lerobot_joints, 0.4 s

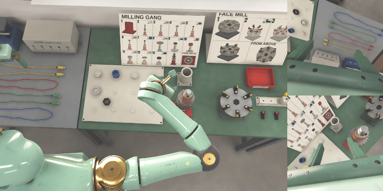R joints 81 88 -63 132 98 -116 -61, 418 -460 302, 47 -40 -79, -66 -75 -1, 63. L joints 135 28 -109 85 162 -116 91, 481 156 415, 0 0 -100, 0 100 0, 110. Torso joints 358. Base. Camera 11 -350 1301, 34 0 -94, -5 -100 -1
{"right_j1.pos": 81.2, "right_j2.pos": 88.0, "right_j3.pos": -62.7, "right_j4.pos": 131.5, "right_j5.pos": 98.3, "right_j6.pos": -115.7, "right_j7.pos": -60.6, "right_grip.pos": 57, "left_j1.pos": 135.3, "left_j2.pos": 28.5, "left_j3.pos": -109.3, "left_j4.pos": 85.0, "left_j5.pos": 162.4, "left_j6.pos": -116.1, "left_j7.pos": 90.7, "left_grip.pos": 100, "t1.pos": 358.1, "forward.pos": 0.0, "left.pos": 0.0, "turn_left.pos": 0.0}

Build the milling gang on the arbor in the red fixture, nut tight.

{"right_j1.pos": 80.0, "right_j2.pos": 73.6, "right_j3.pos": -69.3, "right_j4.pos": 133.1, "right_j5.pos": 91.0, "right_j6.pos": -116.8, "right_j7.pos": -54.9, "right_grip.pos": 57, "left_j1.pos": 135.5, "left_j2.pos": 28.5, "left_j3.pos": -109.3, "left_j4.pos": 84.9, "left_j5.pos": 162.7, "left_j6.pos": -116.3, "left_j7.pos": 90.8, "left_grip.pos": 100, "t1.pos": 356.7, "forward.pos": 0.0, "left.pos": -0.1, "turn_left.pos": 0.0}
